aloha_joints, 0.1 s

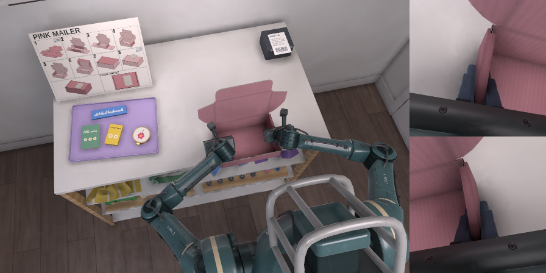R joints 60 35 -76 106 33 -80 70, 527 -123 826, 57 0 -82, 0 -100 0, 10. L joints 51 30 -65 104 28 -85 63, 530 107 824, 56 0 -83, 0 -100 0, 9. Torso joints 344. Base. Camera 24 242 2032, 40 -7 -91, -22 -98 -2
[0.899, 0.520, -1.142, 1.815, 0.496, -1.476, 1.098, 0.09, 1.044, 0.617, -1.333, 1.857, 0.578, -1.389, 1.221, 0.09, 0.344, 0.000, 0.000, 0.000]

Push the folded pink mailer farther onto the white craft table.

[0.880, 0.521, -1.159, 1.802, 0.460, -1.443, 1.105, 0.08, 1.006, 0.615, -1.359, 1.828, 0.520, -1.339, 1.235, 0.08, 0.342, 0.000, 0.000, 0.000]
